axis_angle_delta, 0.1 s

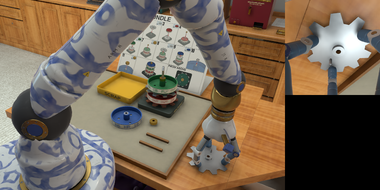R 410 -249 18, 0 1 -100, -11 99 1, 76, tips 0 -34 146, 45 26 147, -45 26 147. Base. Camera -165 -411 572, 69 50 -53, 59 -80 1

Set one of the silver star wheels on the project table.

position: 0.0 0.0 0.0; rotation: -0.83 -0.56 -0.02 0.2; gripper: 7.0; thumb: 0.0 -1.3 0.1; index: -0.1 -0.1 0.0; middle: 0.2 -0.1 0.0
base: 0.0 0.0 0.0
